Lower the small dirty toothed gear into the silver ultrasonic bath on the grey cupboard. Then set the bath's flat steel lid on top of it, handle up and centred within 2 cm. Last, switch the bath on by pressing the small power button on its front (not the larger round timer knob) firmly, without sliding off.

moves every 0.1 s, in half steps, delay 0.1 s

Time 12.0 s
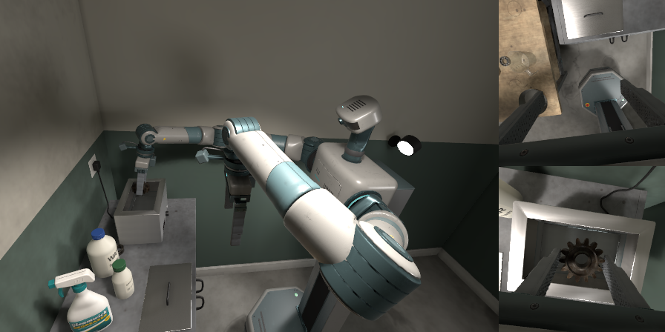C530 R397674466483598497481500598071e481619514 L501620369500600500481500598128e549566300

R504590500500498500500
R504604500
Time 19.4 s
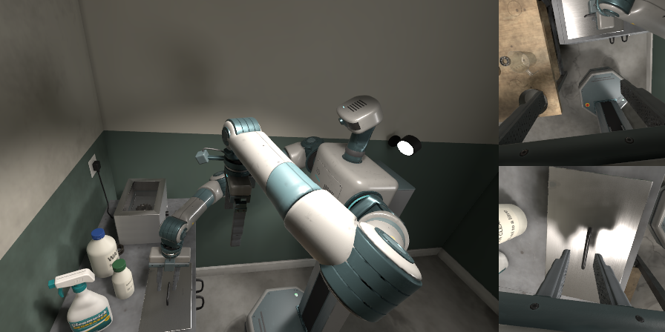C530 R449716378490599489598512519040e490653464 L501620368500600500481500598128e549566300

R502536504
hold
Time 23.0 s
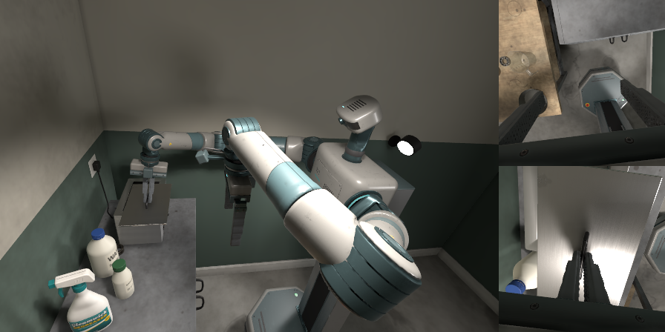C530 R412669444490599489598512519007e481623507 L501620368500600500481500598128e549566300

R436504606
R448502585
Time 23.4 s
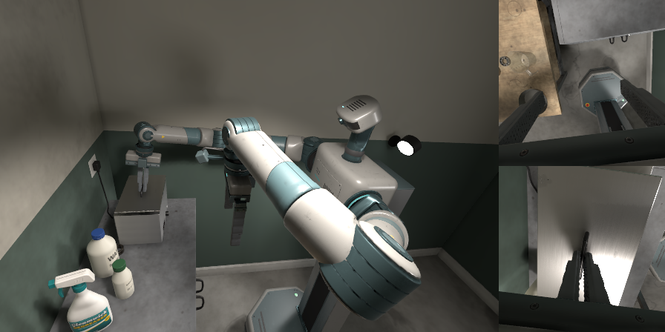C530 R400671462490599489598512519007e481621510 L501620369500600500481500598128e549566300

hold
hold
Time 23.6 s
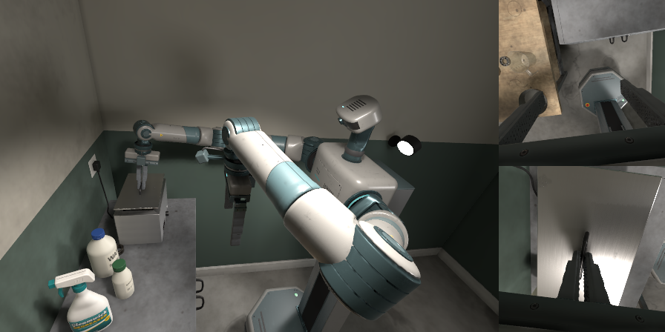C530 R398671466490599489598512519007e481620510 L501620369500600500481500598128e549566300

hold
hold
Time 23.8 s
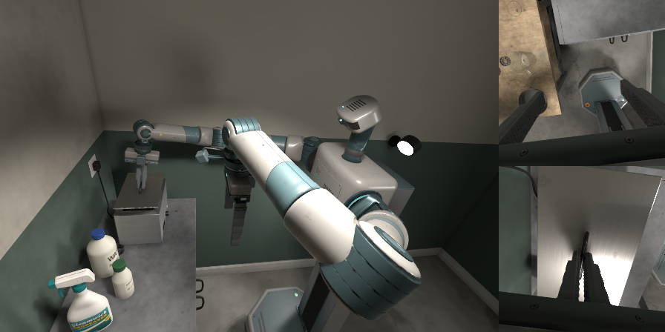C530 R398671466490599489598512519007e481620510 L501620369500600500481500598128e549566300

hold
hold
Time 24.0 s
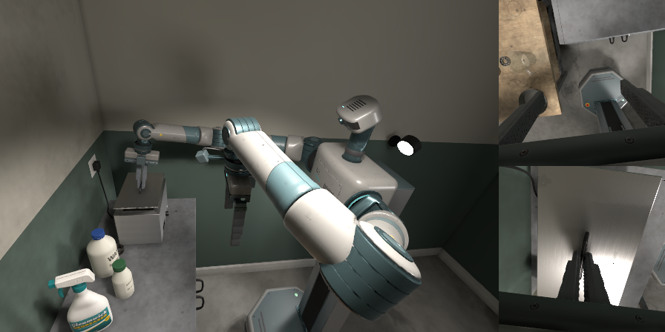C530 R398671466490599489598512519007e481620510 L501620368500600500481500598128e549566300

R507496497
hold
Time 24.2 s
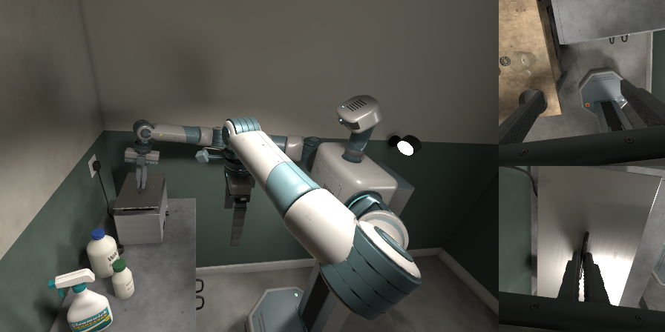C530 R398671466490599489598512519007e481620510 L501620369500600500481500598128e549566300

hold
hold
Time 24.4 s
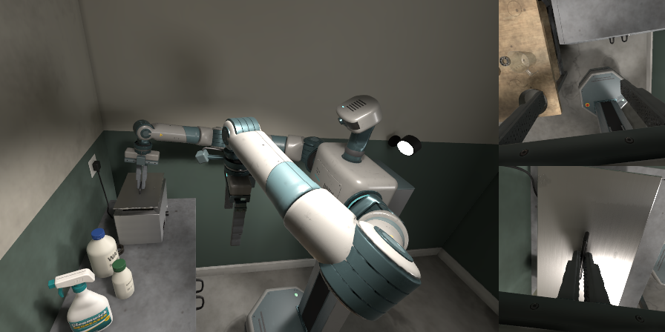C530 R398671466490599489598512519007e481620510 L501620369500600500481500598128e549566300

hold
R504506500
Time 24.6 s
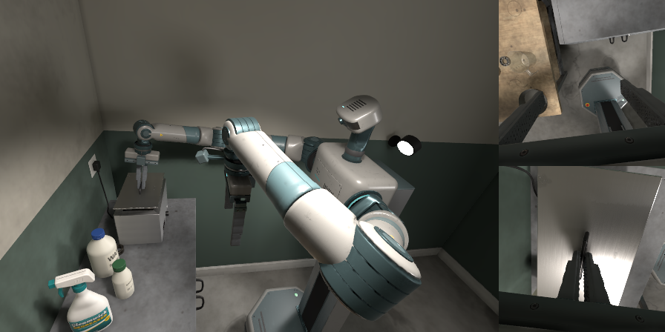C530 R398671466490599489598512519007e481620510 L501620369500600500481500598128e549566300

R504516500
R504526500
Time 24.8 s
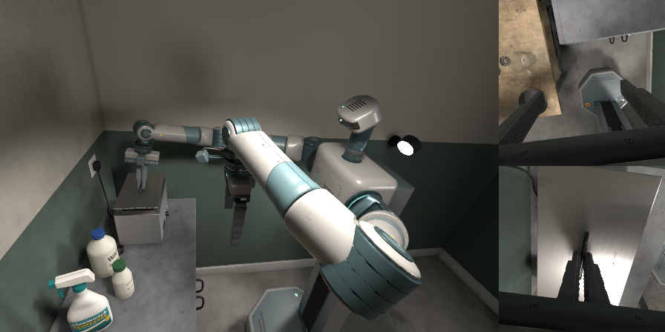C530 R398671466490599489598512519007e481620510 L501620369500600500481500598128e549566300

R503528499
R503528499
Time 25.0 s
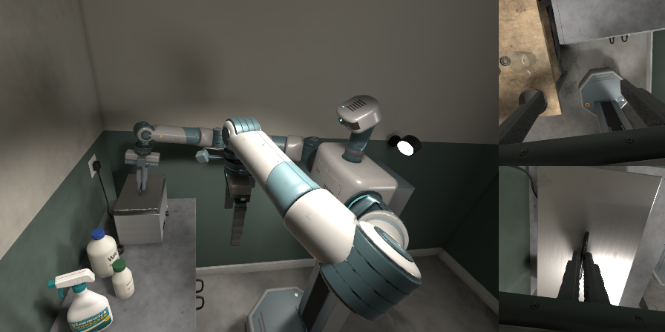C530 R398673466490599489598512519007e481621510 L501620368500600500481500598128e549566300

R503524502
R504516500
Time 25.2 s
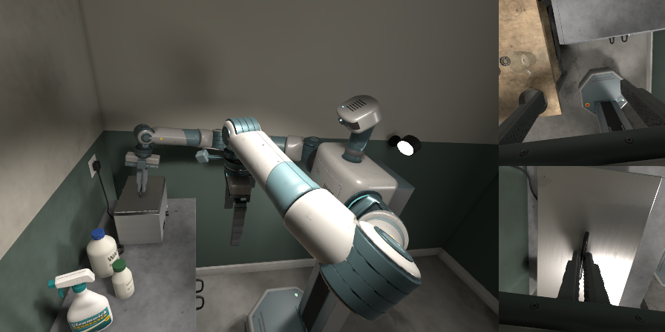C530 R398676466490599489598512519007e481623510 L501620369500600500481500598128e549566300

hold
hold
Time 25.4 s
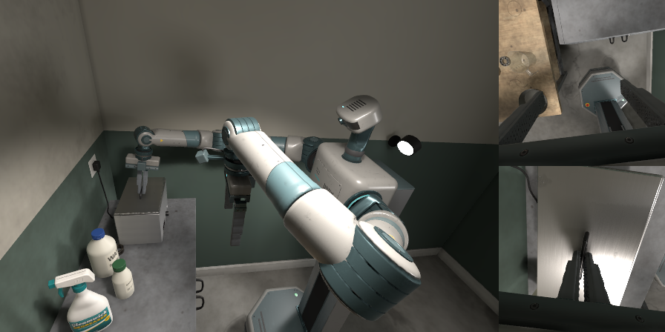C530 R398678466490599489598512519007e481624511 L501620368500600500481500598128e549566300

hold
hold
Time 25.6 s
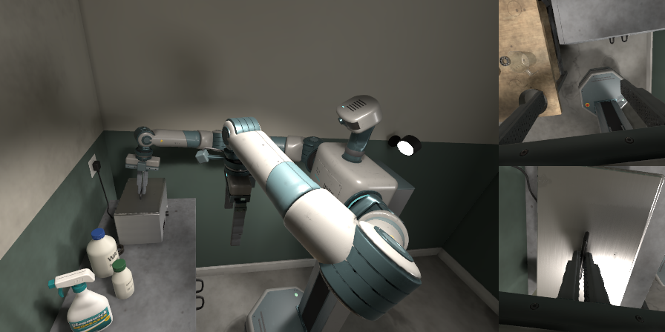C530 R398678466490599489598512518007e481624511 L501620369500600500481500598128e549566300

hold
hold
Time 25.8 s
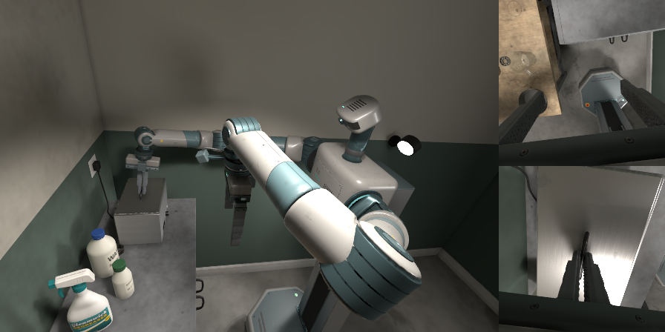C530 R398678466490599489598512518007e481624511 L501620369500600500481500598128e549566300

hold
hold
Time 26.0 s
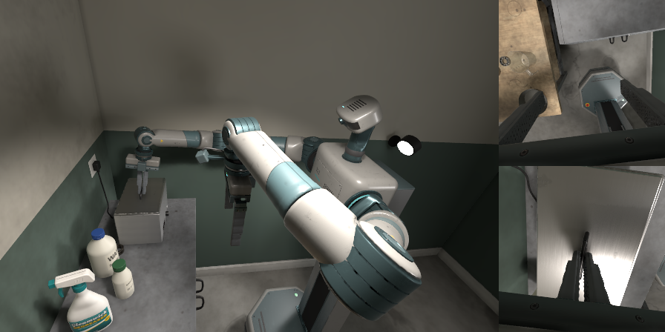C530 R398678466490599489598512518007e481624511 L501620369500600500481500598128e549566300

hold
hold
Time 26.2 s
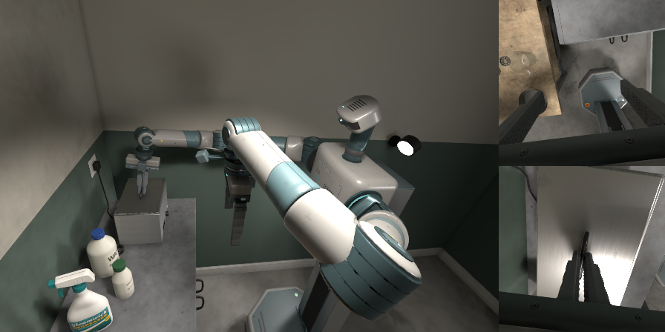C530 R398678466490599489598512518007e481624511 L501620369500600500481500598128e549566300

hold
hold
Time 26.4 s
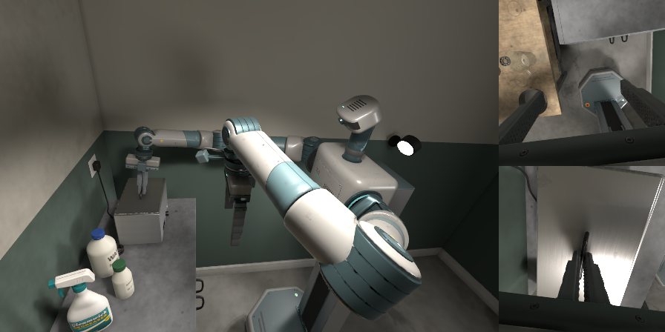C530 R398678466490599489598512518007e481624511 L501620369500600500481500598128e549566300

hold
hold
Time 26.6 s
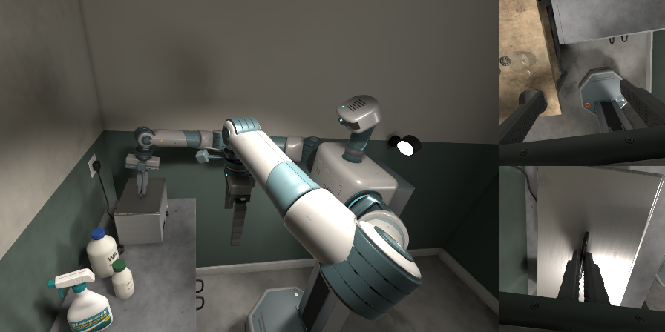C530 R398678466490599489598512518007e481624511 L501620369500600500481500598128e549566300

R504500500500498500515
hold
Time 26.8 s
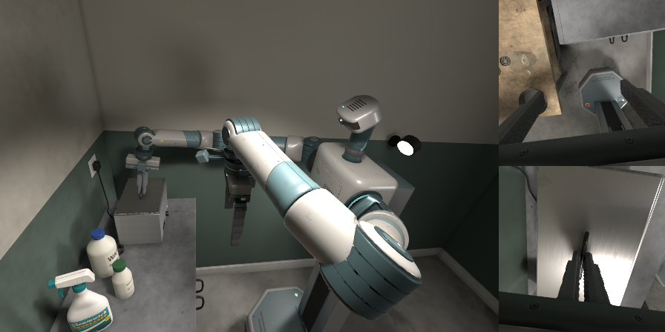C530 R398678466490599489598512518007e481624511 L501620369500600500481500598128e549566300

hold
hold
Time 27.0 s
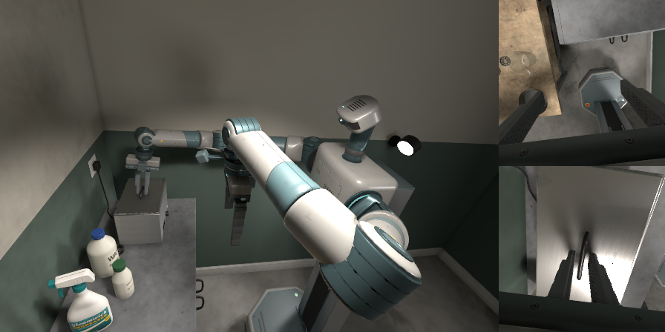C530 R398679465490599489597512519022e481624511 L501620368500600500481500598128e549566300

hold
hold
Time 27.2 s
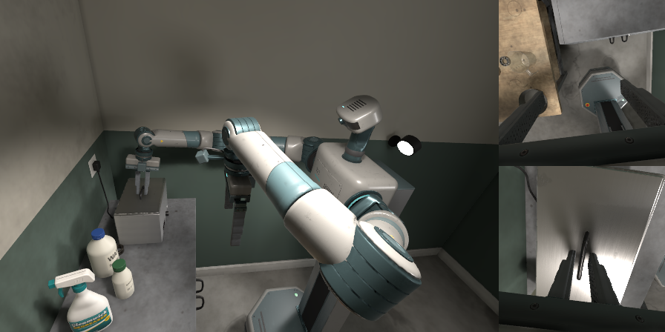C530 R398679465490599489597512519022e481624511 L501620368500600500481500598128e549566300

R503474499
R504452493499500502500
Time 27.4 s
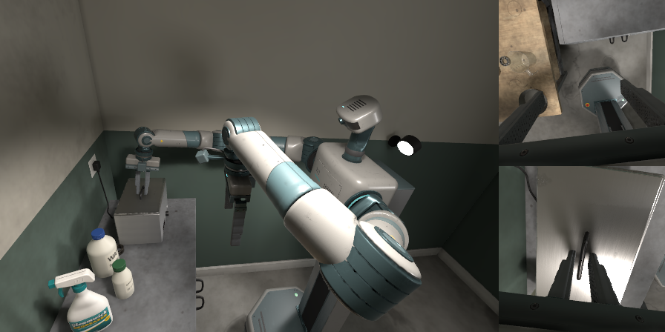C530 R398679465490599489597512519022e481624511 L501620368500600500481500598128e549566300

R513440463492498509500e501492505
R526444430484494518500e506518525
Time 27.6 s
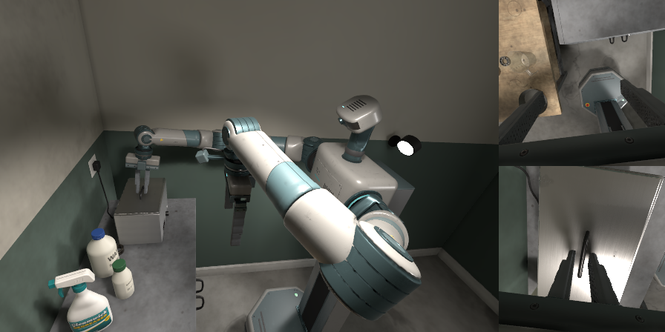C530 R398676465490599489597512519022e481623511 L501620369500600500481500598128e549566300

R538460399477492526500e512540538
R546474383472490530500
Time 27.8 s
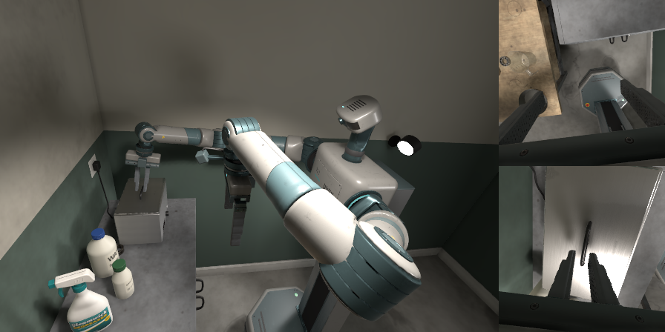C530 R400670459484597484596519520022e482625515 L501620368500600500481500598128e549566300

R552486377469490532500
R555494379468488534500
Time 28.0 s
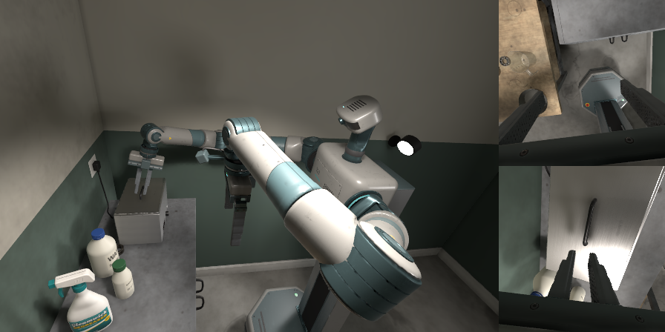C530 R404668449476594476593529521022e483629519 L501619369500600500481500598128e549566300

R561504388468490537500
R566512400470492538500
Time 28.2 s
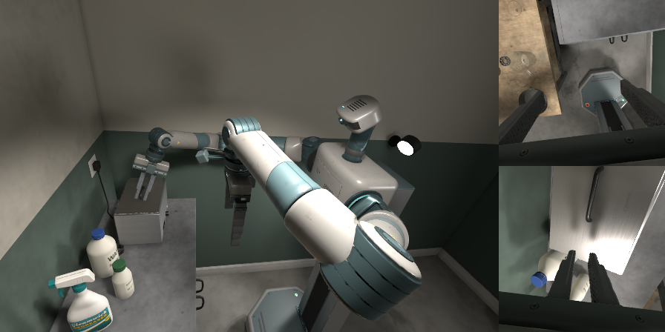C530 R408668439468589468589540521022e485635522 L501620368500600500481500598128e549566300

R572524417472494539500
R577536435473494540500
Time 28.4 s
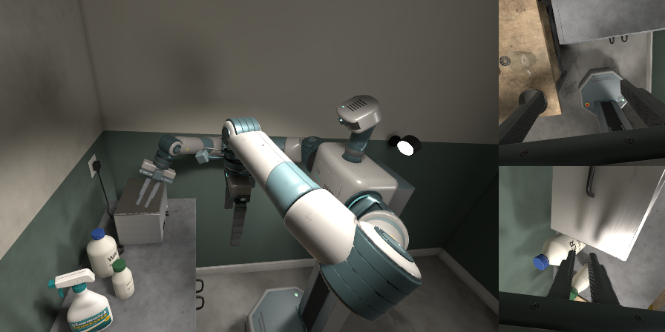C530 R411669433461584462586548519022e487638524 L501620368500600500481500598128e549566300

R583550457475496541500
R585562476478498540500
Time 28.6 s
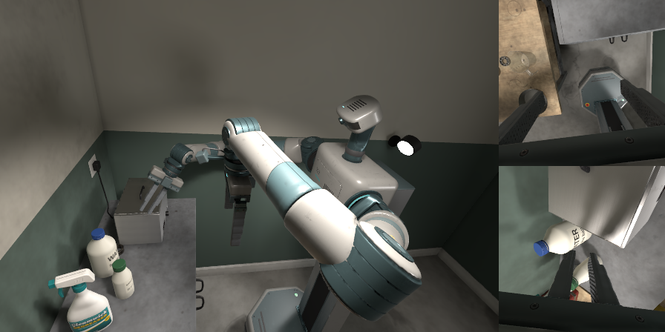C530 R417672427453576456579559517022e490645528 L501620368500600500481500598128e549566300

R584572500482502538500
R582576519484504537500
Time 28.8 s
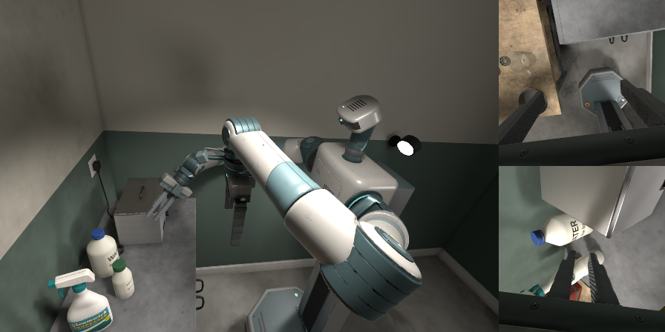C530 R424677425445567451572568513022e495653533 L501620368500600500481500598128e549566300

R573576537489504533500
R562572547491506530500e601596554
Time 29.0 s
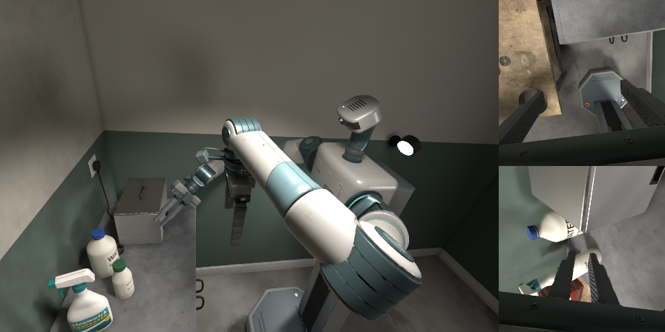C530 R432685426436557448562578508022e506666540 L501620369500600500481500598128e549566300

R548560548496506521500e603606530
R534548544498506515500e616632493
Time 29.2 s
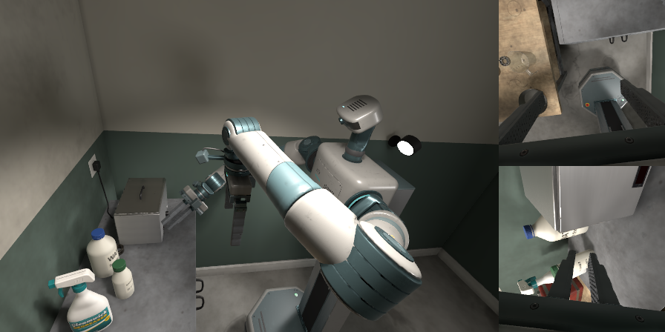C530 R437691430431550448556583505022e514674544 L501620369500600500481500598128e549566300

R524540545501506510500e631654458
R517540553502508508500e644658436
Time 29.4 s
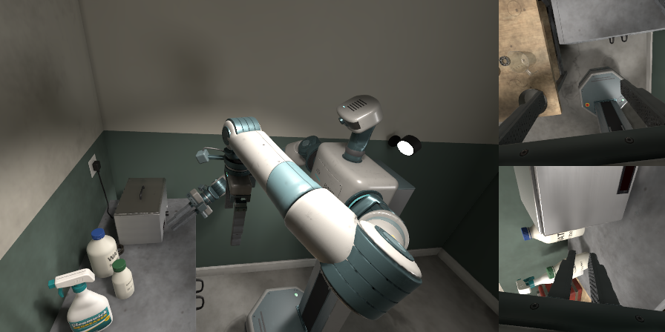C530 R439694433429548448554584504022e518679544 L501620369500600500481500598128e549566300

R513544564505510508500e641636434
R509546573506512506500e625602445
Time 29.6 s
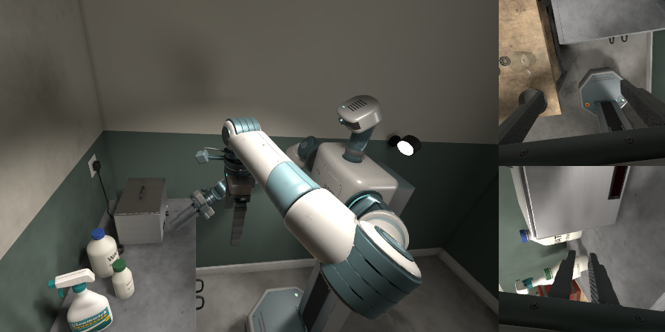C530 R440697436427546449552585504022e530692540 L501620369500600500481500598128e549566300

R504548586510512503500e599566471
R497550606512514500500e576534502
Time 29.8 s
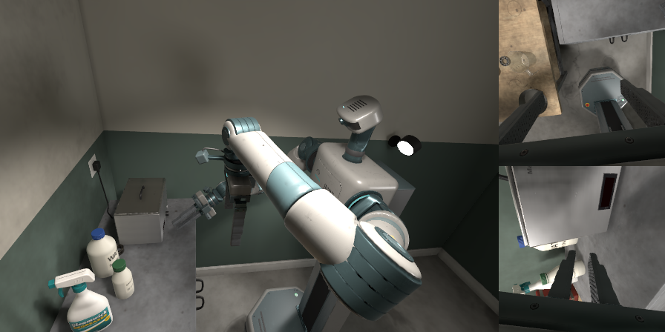C530 R441701443425546453550586504022e545704535 L501620368500600500481500598128e549566300

R487550621514516497500e551508528
R480548633519518493500
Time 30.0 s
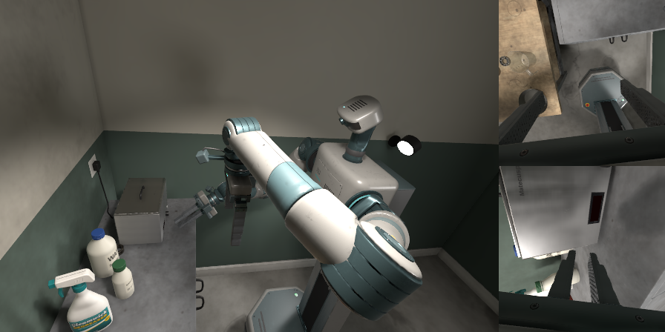C530 R441705449423547456550586504022e548705535 L501620368500600500481500598128e549566300

R472544638521520489500
R466538641522520487500
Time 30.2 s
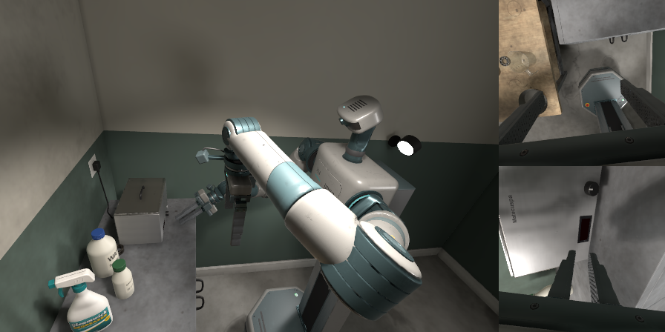C530 R439709460422550462552585506022e551705539 L501620369500600500481500598128e549566300

R464534640521518485500
R462526639521518485500
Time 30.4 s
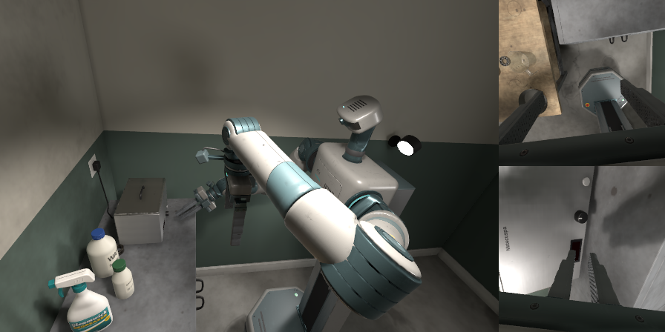C530 R436713474422556471556582509022e551701546 L501620369500600500481500598128e549567300

R466518622521516485500
R471512597516512489500
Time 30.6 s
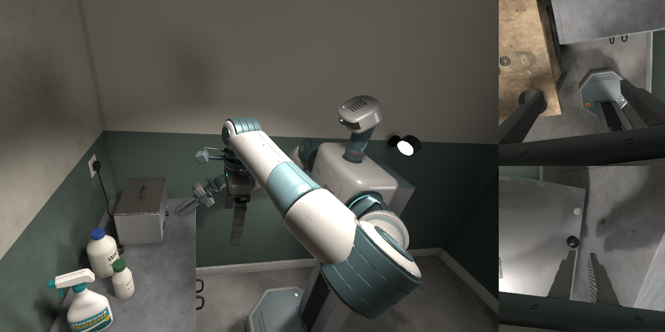C530 R432716485424561478560579511022e549697550 L501620369500600500481500598128e549566300

R481506566512508491500
R492502537
